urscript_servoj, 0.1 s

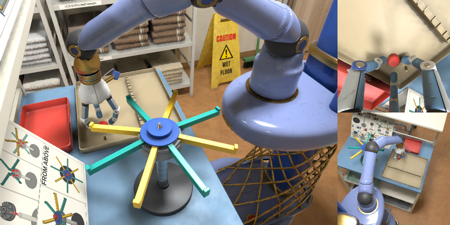R joints -14 52 -38 83 35 57 -130, 595 -91 43, 0 0 -100, -12 99 0, 41, tips 0 -27 147, 25 15 147, -25 15 146. Torso joints 501. Base. Camera 574 536 585, -23 -72 -66, -95 32 -2
servoj([-0.2390, 0.9097, -0.6597, 1.4474, 0.6195, 0.9968, -2.2623])
rq_move(182)
set_thumb([0.000, -0.027, 0.147])
set_index([0.025, 0.015, 0.147])
set_middle([-0.025, 0.015, 0.146])
set_torso([0.501])
set_base([0.000, 0.000, 0.0000])

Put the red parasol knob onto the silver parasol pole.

servoj([-0.2378, 0.9269, -0.6569, 1.4507, 0.6347, 0.9803, -2.2714])
rq_move(199)
set_thumb([0.000, -0.021, 0.147])
set_index([0.021, 0.012, 0.147])
set_middle([-0.021, 0.013, 0.146])
set_base([0.000, 0.000, -0.0001])
